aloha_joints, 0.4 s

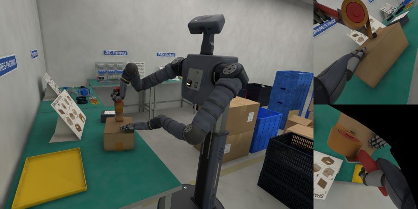R joints 48 39 -40 120 41 -108 -106, 550 -241 329, 86 -30 -42, -33 29 -90, 0, tips 38 62 104, 20 38 75, 5 37 73, -10 38 58, -22 37 55. L joints 45 10 -99 97 -16 -55 79, 410 -165 82, 30 -25 -92, -70 60 -39, 25, tips 56 -103 75, 26 -138 103, 3 -148 108, -19 -141 102, -40 -122 85. Torso joints 815. Base. Camera 773 795 625, -45 -84 -30, -89 45 5
[0.787, 0.174, -1.735, 1.696, -0.274, -0.958, 1.371, 0.26, 0.056, -0.103, 0.075, 0.026, -0.138, 0.103, 0.003, -0.148, 0.108, -0.019, -0.141, 0.102, -0.040, -0.122, 0.085, 0.838, 0.680, -0.691, 2.093, 0.714, -1.882, -1.850, 0.00, 0.038, 0.062, 0.104, 0.020, 0.038, 0.075, 0.005, 0.037, 0.073, -0.010, 0.038, 0.058, -0.022, 0.037, 0.055, 0.815, 0.000, 0.000, 0.000]

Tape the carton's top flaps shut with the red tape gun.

[0.795, 0.180, -1.761, 1.783, -0.124, -1.048, 1.295, 0.31, 0.056, -0.104, 0.075, 0.026, -0.143, 0.097, 0.004, -0.154, 0.102, -0.018, -0.144, 0.098, -0.040, -0.122, 0.085, 0.820, 0.692, -0.681, 2.099, 0.711, -1.852, -1.850, 0.00, 0.034, 0.074, 0.096, 0.021, 0.045, 0.052, 0.006, 0.041, 0.052, -0.010, 0.038, 0.058, -0.022, 0.037, 0.055, 0.816, 0.000, 0.000, 0.000]
